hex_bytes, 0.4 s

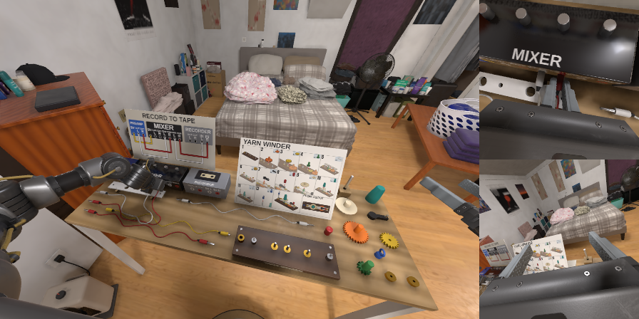R 472 289 244, -11 7 99, 98 18 10, 110. L -379 613 509, -5 86 50, 96 18 -21, 12. Base. Camera 1438, 0 66 75, 100 0 0

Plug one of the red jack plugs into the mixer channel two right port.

8008008008008008000007A67FF7C07F980D7F8C958028007FD
